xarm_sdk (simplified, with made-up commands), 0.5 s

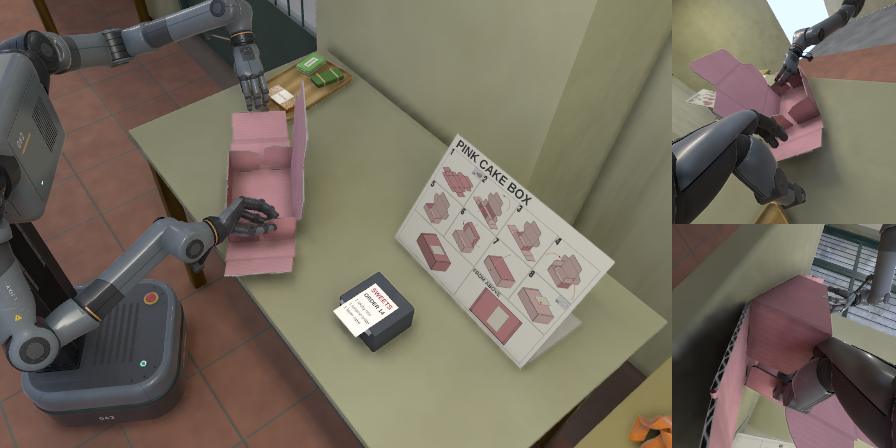R 591 -90 64, 94 0 -35, 0 100 1, 0, tips 17 36 123, 24 50 125, 6 51 124, -13 48 121. L 548 327 112, 0 -12 -99, -27 96 -11, 70, tips 17 -3 124, 27 -90 124, 6 -90 125, -16 -90 121. Base. Camera 655 -960 1107, 7 63 -77, 99 -10 0
right.set_servo_cartesian([590.5, -90.1, 64.4, 178.9, 69.7, 178.7])
right.set_gripper_position(0)
right.move_thumb(17.3, 36.3, 123.0)
right.move_index(23.7, 50.0, 124.8)
right.move_middle(5.6, 51.0, 123.6)
right.move_ring(-12.6, 47.9, 120.7)
left.set_servo_cartesian([548.5, 327.2, 111.7, -173.4, -1.6, -164.6])
left.set_gripper_position(622)
left.move_thumb(16.9, -3.4, 123.7)
left.move_index(27.5, -89.7, 124.5)
left.move_middle(5.6, -90.5, 124.8)
left.move_ring(-16.4, -89.9, 121.0)
base.move(0.0, 0.0, 0.0)

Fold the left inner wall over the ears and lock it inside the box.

right.set_servo_cartesian([591.5, -91.5, 55.6, 179.7, 70.3, 179.4])
right.move_thumb(22.6, 57.4, 115.0)
right.move_index(22.8, 34.8, 117.7)
right.move_middle(5.6, 46.2, 120.9)
right.move_ring(-13.0, 47.8, 120.8)
left.set_servo_cartesian([556.4, 361.5, 52.0, -164.4, -1.3, -168.4])
left.set_gripper_position(623)
left.move_thumb(17.0, -3.0, 123.8)
left.move_index(27.8, -90.0, 124.7)
left.move_middle(5.6, -91.0, 124.8)
left.move_ring(-16.7, -90.1, 121.0)
